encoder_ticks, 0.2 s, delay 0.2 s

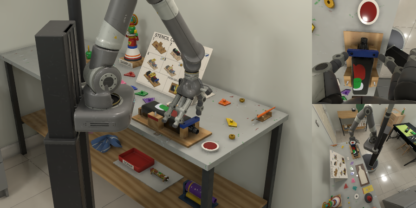R joints -31 15 -8 135 -6 36 143, 399 139 106, -1 -1 -100, -68 -74 2, 87, tips 0 -58 176, 30 125 157, 0 52 178, -30 125 157. Torso joints 754. Base. Camera 345 -1449 950, -5 89 -45, 100 5 -1
1699,2221,1951,3581,1981,2457,3673,87,0,-58,176,30,125,157,0,52,178,-30,125,157,754,0,0,2048

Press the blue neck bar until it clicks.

1699,2220,1951,3581,1980,2458,3673,65,0,-44,176,30,125,157,0,42,178,-30,125,157,754,0,0,2048
